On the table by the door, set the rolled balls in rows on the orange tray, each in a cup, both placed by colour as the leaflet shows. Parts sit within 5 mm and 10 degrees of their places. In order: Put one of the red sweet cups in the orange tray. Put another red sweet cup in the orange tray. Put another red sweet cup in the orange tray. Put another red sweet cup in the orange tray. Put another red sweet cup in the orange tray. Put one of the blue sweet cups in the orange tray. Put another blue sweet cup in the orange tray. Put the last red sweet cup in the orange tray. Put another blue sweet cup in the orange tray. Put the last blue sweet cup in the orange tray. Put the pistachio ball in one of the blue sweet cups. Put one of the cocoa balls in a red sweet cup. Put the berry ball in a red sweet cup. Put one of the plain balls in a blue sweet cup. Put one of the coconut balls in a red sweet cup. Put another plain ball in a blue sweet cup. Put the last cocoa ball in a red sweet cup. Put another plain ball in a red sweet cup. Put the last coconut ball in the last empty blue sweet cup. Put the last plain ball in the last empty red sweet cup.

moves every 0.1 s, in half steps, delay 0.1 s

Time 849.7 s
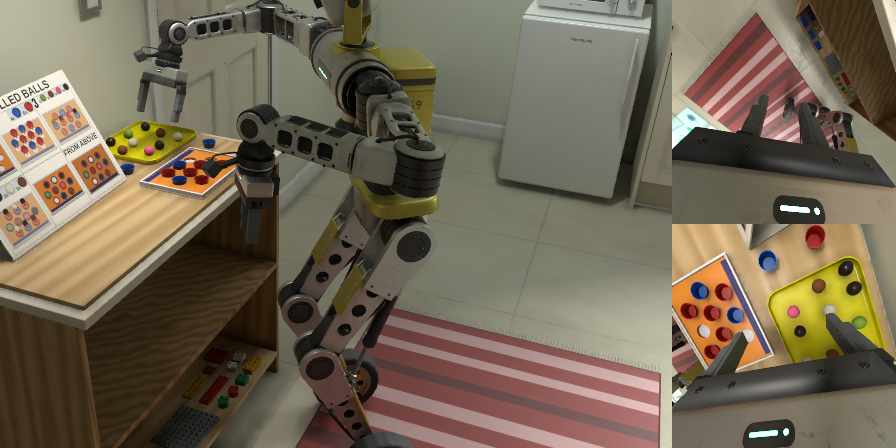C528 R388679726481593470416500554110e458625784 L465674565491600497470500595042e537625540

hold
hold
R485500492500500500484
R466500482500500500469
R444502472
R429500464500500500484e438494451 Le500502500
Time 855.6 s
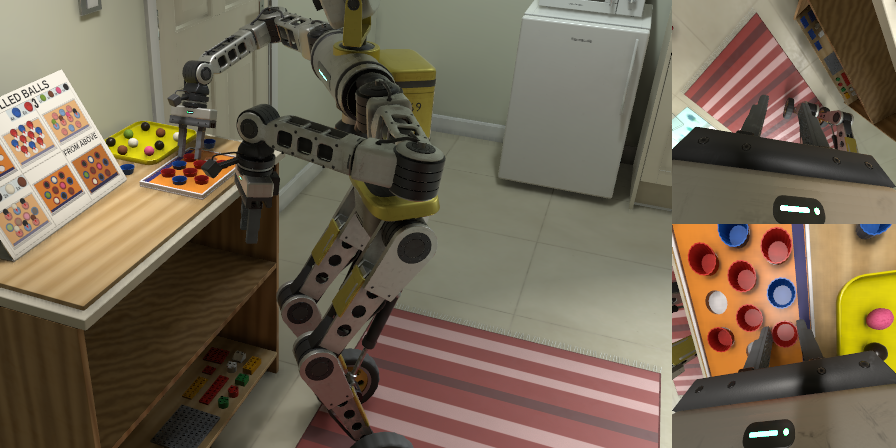C528 R410702714491593465403500525035e461631785 L465674565491600497470500595042e537626540

Re498490500
hold
hold
R500494500502500500500
R500478500504500500500
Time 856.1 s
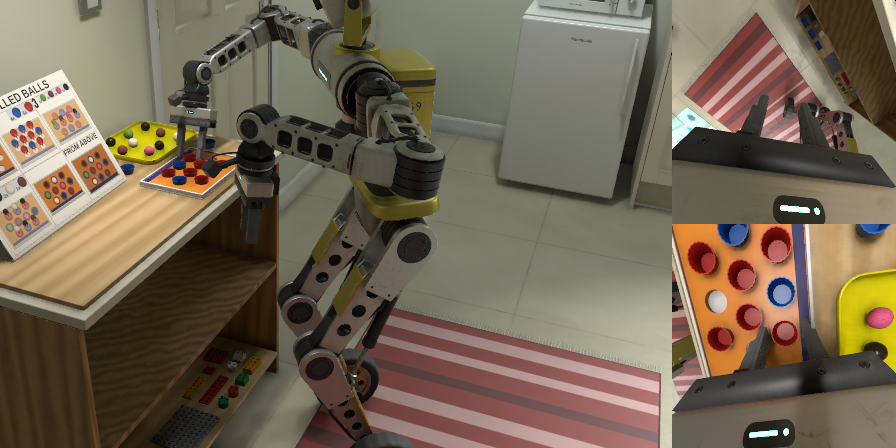C528 R410702714491593465403500525043e460630785 L465674565491600497470500595042e537626540

R504466514510500497500
R511462541515502494500
R517470562519504494504
R521484576521504494500
R521496582521502494500
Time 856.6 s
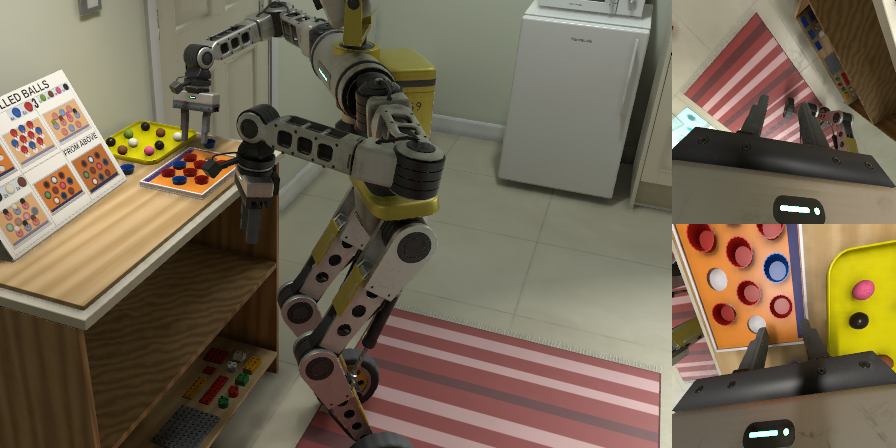C528 R413694724494597478404501527047e464628787 L465674565491600497470500595042e537626540

R522504584521502494500
R520512574521502494500
R516522557521504494500
R510524535518504496500
R504518514
